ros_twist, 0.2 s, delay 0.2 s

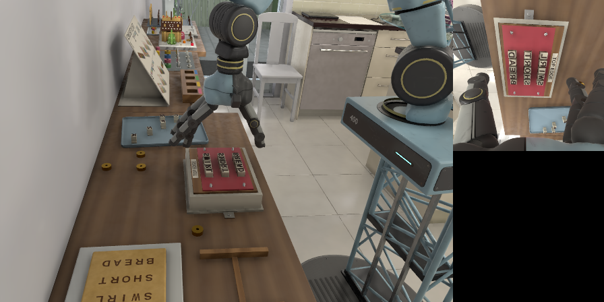R 525 -61 132, 1 0 -100, 99 -10 1, 152, tips 0 -93 176, 30 123 158, 0 91 178, -30 120 161. Base. Camera 728 715 545, -23 -84 -48, -97 23 7

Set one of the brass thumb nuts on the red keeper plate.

twist: {linear: {x: 0.008, y: -0.007, z: -0.001}, angular: {x: 0.00, y: 0.00, z: 0.04}}
gripper: {position: 0.147}
thumb: {thumb_x: 0.000, thumb_y: 0.041, thumb_z: 0.000}
index: {index_x: 0.000, index_y: 0.000, index_z: 0.000}
middle: {middle_x: 0.000, middle_y: -0.040, middle_z: 0.000}
ring: {ring_x: 0.000, ring_y: 0.000, ring_z: 0.000}
cmd_vel: {linear: {x: 0.000, y: 0.000}, angular: {z: 0.00}}
